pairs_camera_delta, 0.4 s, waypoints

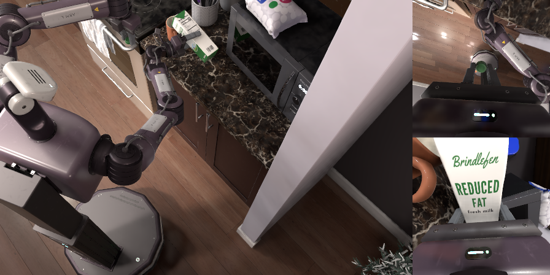R -44 -429 1578, 85 -43 32, 23 -24 -94, 67. L -275 -350 1292, -3 45 89, 82 52 -23, 26. Camera 2241, 3 -44 -90

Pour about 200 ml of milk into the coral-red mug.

R: position x=+0 y=-1 z=-4 rotation rx=-1.1 ry=+1.5 rz=-0.8 grip=-2 | L: position x=-1 y=+0 z=+0 grip=-5
